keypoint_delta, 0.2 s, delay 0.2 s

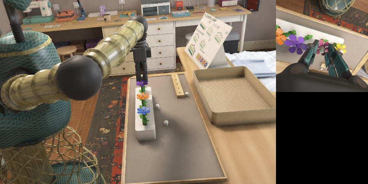R -27 498 1035, 0 100 0, 0 0 100, 30. Base. Camera 673, -4 49 87, 100 9 0

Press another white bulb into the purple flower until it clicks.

R557478516501500499501500499 B500500500
